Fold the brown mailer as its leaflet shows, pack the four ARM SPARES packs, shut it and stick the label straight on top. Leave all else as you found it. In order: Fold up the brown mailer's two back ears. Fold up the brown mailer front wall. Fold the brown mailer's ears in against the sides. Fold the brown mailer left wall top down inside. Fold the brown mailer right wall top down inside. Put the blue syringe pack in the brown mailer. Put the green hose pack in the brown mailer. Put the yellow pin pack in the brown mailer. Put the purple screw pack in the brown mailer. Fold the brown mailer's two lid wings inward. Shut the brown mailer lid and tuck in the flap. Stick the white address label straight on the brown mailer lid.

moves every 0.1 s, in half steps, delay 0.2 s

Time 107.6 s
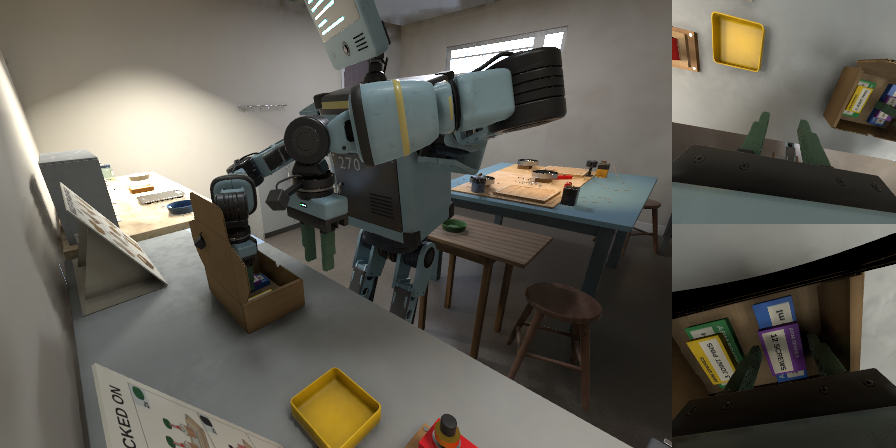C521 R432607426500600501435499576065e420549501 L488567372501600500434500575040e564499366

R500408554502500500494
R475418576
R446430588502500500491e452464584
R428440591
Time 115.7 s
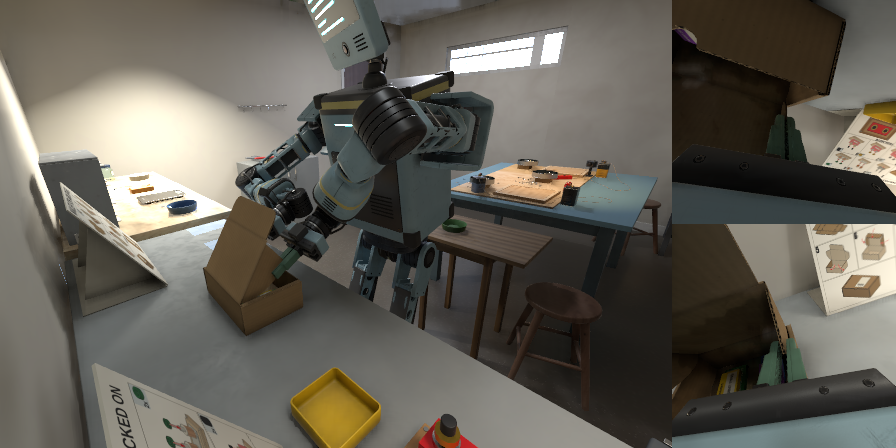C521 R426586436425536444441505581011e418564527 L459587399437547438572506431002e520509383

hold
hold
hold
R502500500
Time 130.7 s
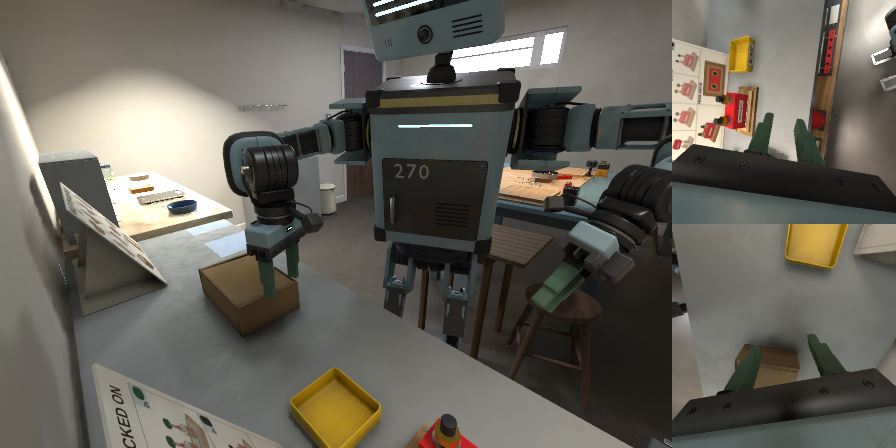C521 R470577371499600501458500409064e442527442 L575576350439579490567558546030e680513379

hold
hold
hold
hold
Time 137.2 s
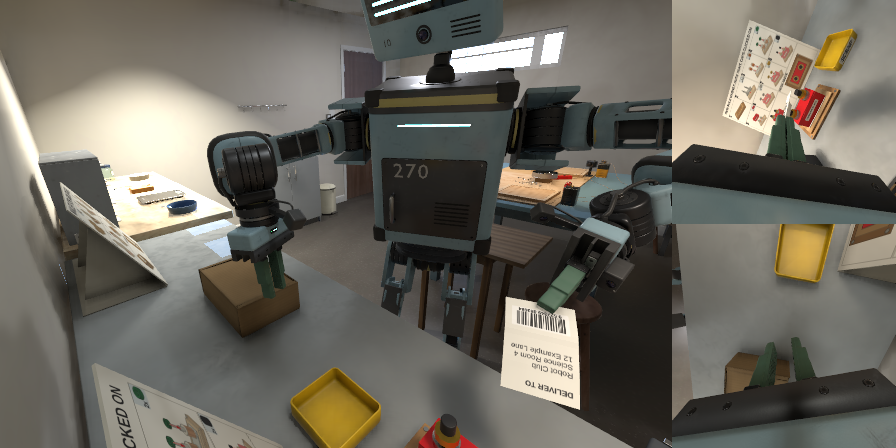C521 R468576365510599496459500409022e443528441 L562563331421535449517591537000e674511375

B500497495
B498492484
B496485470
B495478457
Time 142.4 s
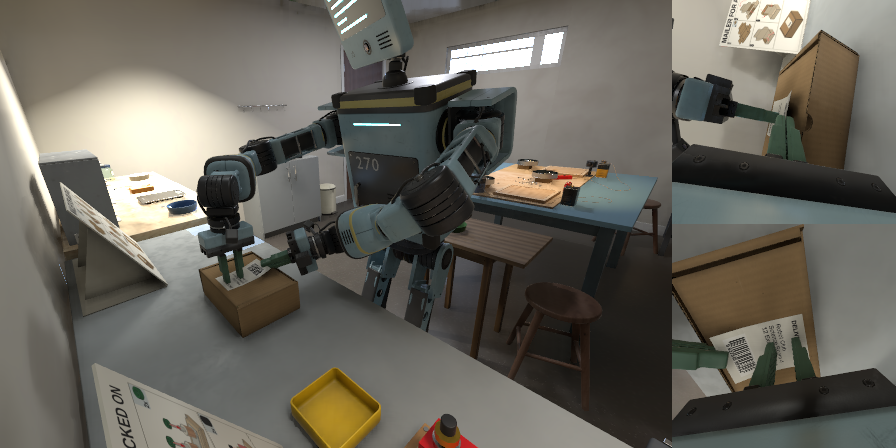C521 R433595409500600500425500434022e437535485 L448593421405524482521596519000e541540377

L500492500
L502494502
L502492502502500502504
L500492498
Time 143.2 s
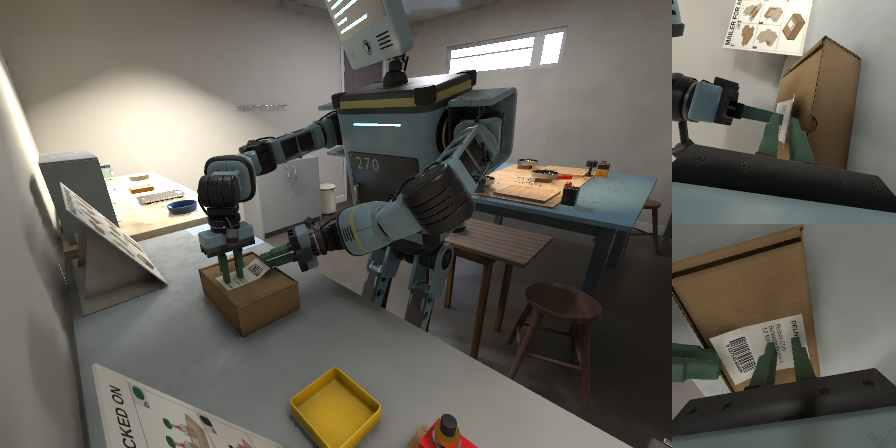C521 R433595409500600500425500434022e437535486 L449590423404524482520596518014e541540377

R500510502 L543486511504500496509e515486487
R500494502 L557478486509500489500e542468467
R504476506 L571472461517500481516e573446451
R528474524 L582468448520500478500e594432447
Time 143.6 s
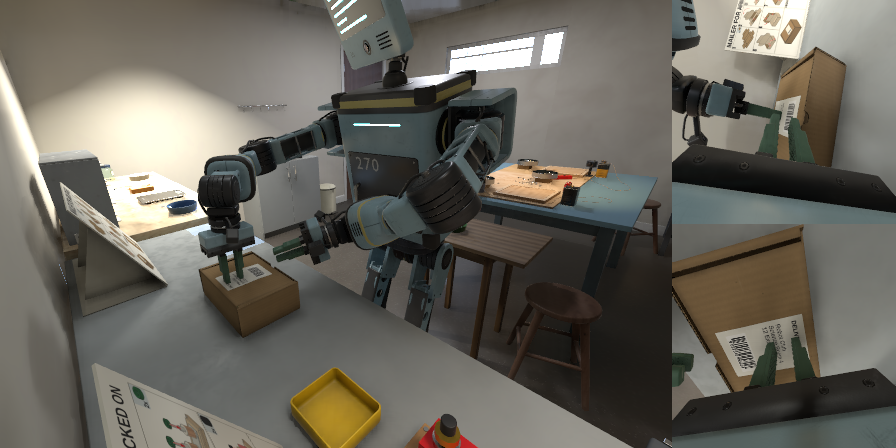C521 R433595409500600500425500434022e436535486 L459587424406529483525594522014e546536373

R549488545 L584466444522500478528e607424452
R552510550 L574472436524500476500e613422462
R541518541 L563476427524500474521e617418475
R524526520 L554480420524502472500e616428490
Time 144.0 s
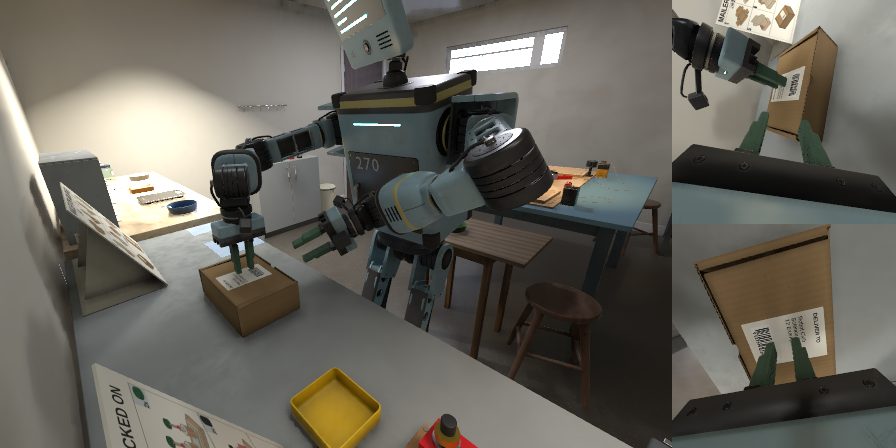C521 R441592417499600500425499434022e432535493 L476580411412547489540584536042e568521362

R508532505 L550484418524502472529e610442500
R502524502 L544488421524500474500
L535488425522500478523
R500516500 L524490438519500481500
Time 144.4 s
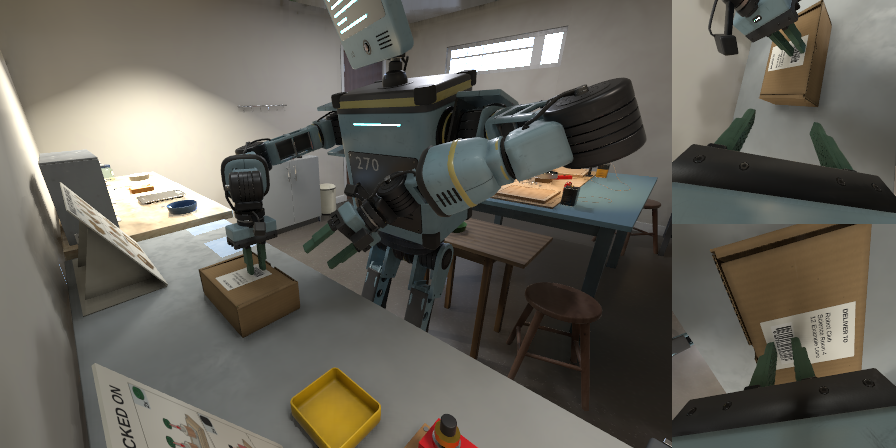C521 R444596419499600499425499434022e431537495 L488576393424565499556567549085e591506361

L515492453513500487500
L511494463509498489500e499462512
L512496467507498489500e516494503
L510496473507500491500e516502501
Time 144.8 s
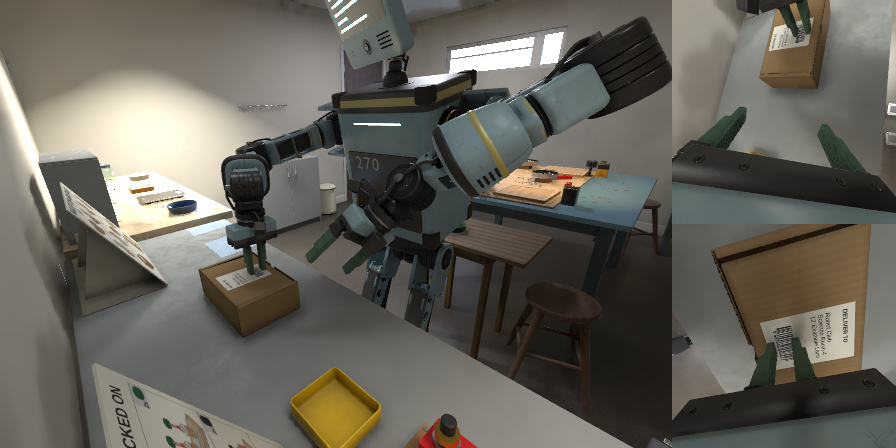C521 R444596419499600499425499434022e431537495 L492574382432573506563554556100e593492365

L505498486e506498502
hold
L498500498
hold
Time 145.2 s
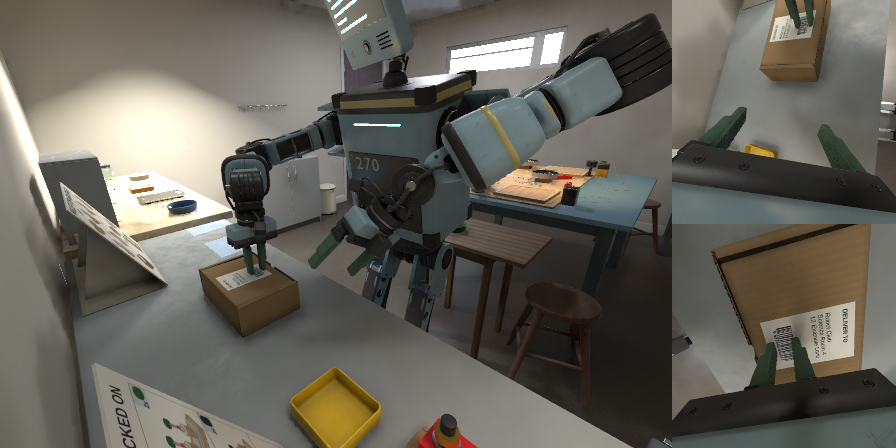C521 R444596419499600499425499434022e431537495 L494573379434575509565550557100e595492365

hold
hold
hold
L498500496
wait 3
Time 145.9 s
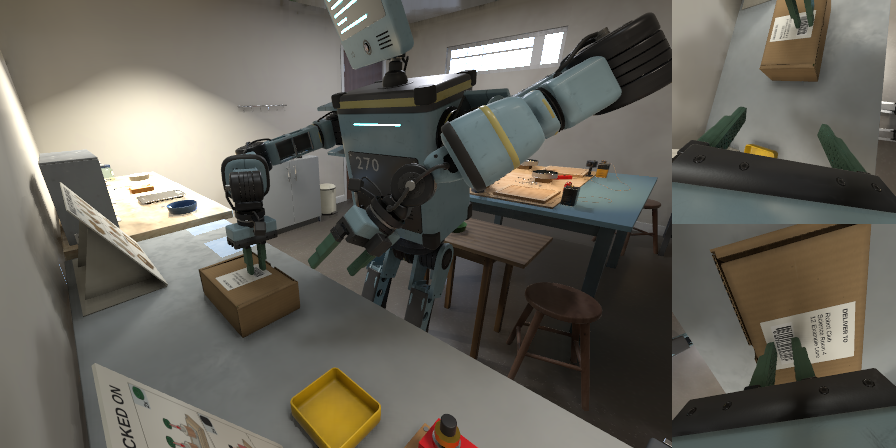C521 R444596419499600499425499434022e431537495 L494573378434575509565550558100e595491365

R500488500
R498460502502500498506
R489434511
R478430528500500498525
R460444551498500496500
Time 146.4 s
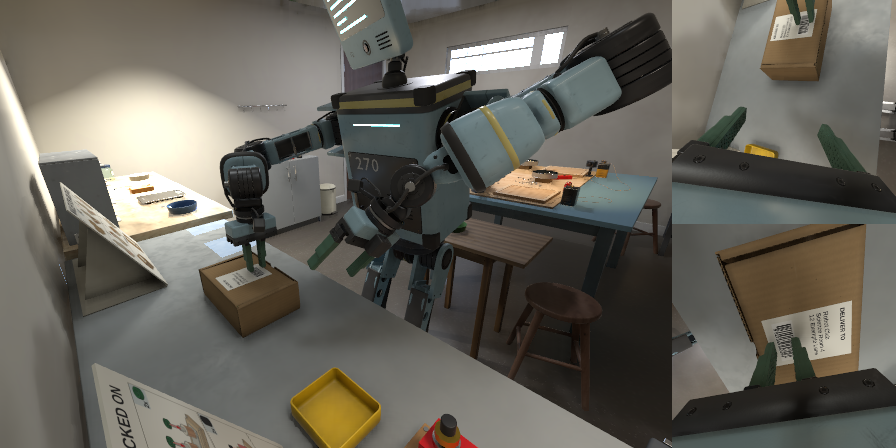C521 R444590420500600500425500434028e429534496 L493573378434575509565550557100e595491365

R439460573496500494526
R430470581496500494500e461484595
R430470583496500494526e469482597
R430470583496500494500e477486594
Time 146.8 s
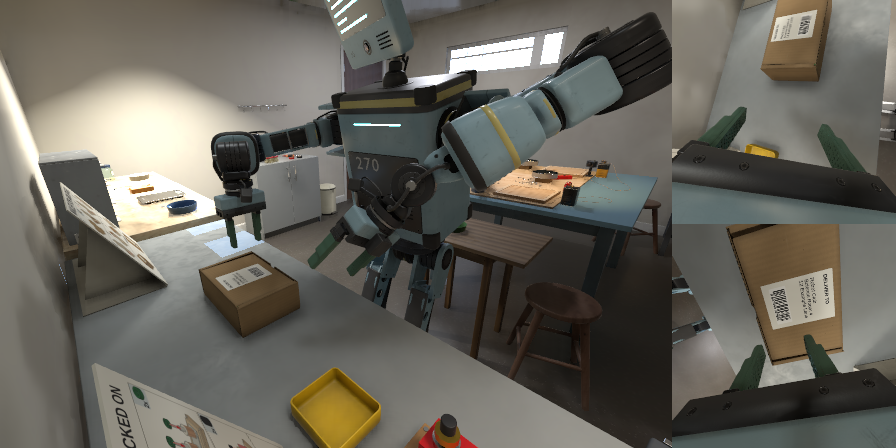C521 R431577435503600496425500434068e422529513 L493573378434575509565550557100e595491365

R432470581496500496518e484488589
R441476570498500496500e489490575
R456482553498500496500
R474492530
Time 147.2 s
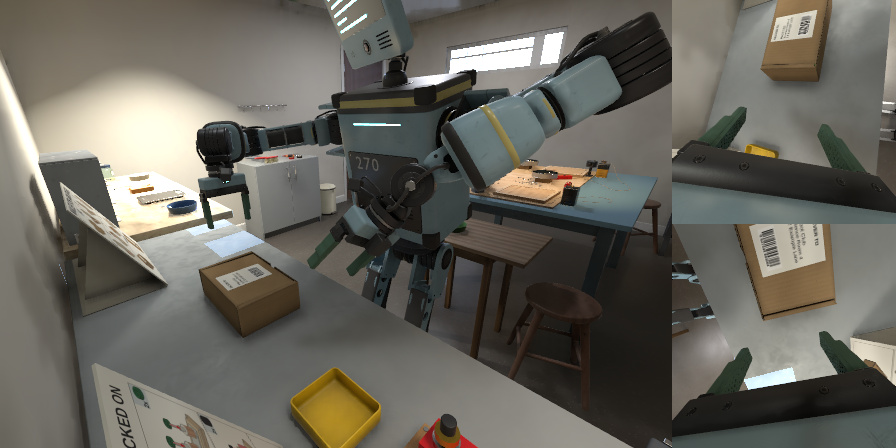C521 R419571451505600493425499434100e418526532 L493573378434575509565550557100e595491365

hold
hold
hold
L500502500
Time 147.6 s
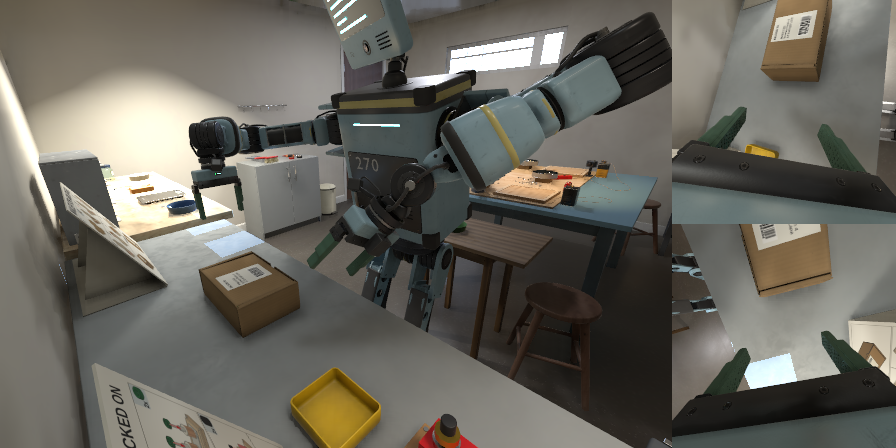C521 R414569456507599492425500434100e418526536 L493573378434575509565550557100e595491365

R500500500
hold
R502500498
hold
hold
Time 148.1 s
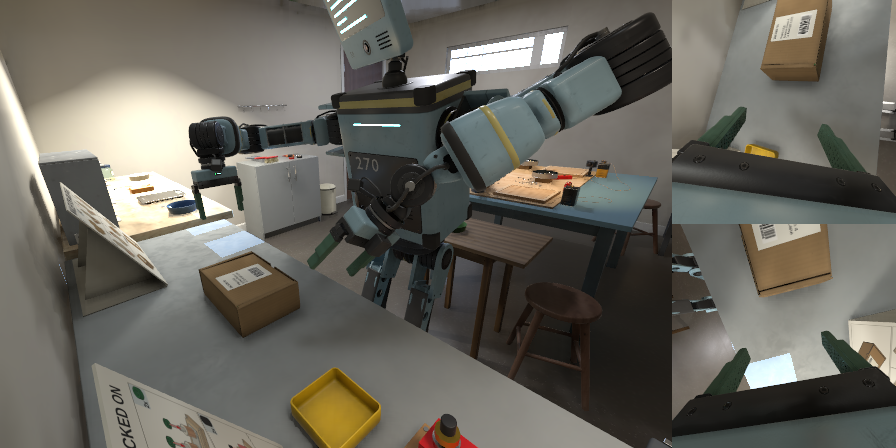C521 R414569456507599492425500434100e418526536 L493573378434575509565550557100e595491365

hold
hold
hold
hold
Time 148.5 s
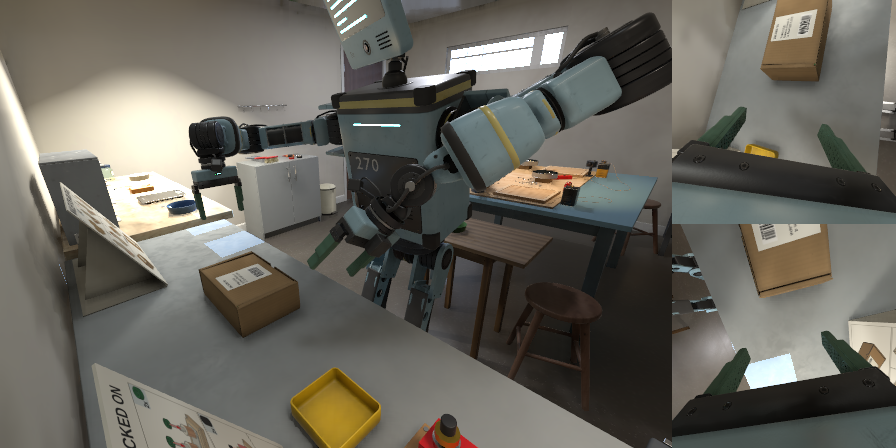C521 R414569456507599492425500434100e418526536 L493573378434575509565550557100e595492365

hold
hold
hold
hold
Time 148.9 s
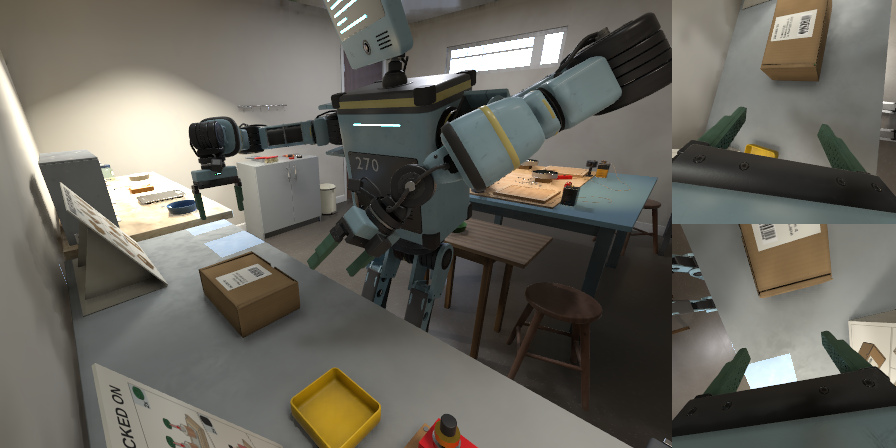C521 R414569456507599492425500434100e418526536 L493573378434575509565550557100e595492365

done
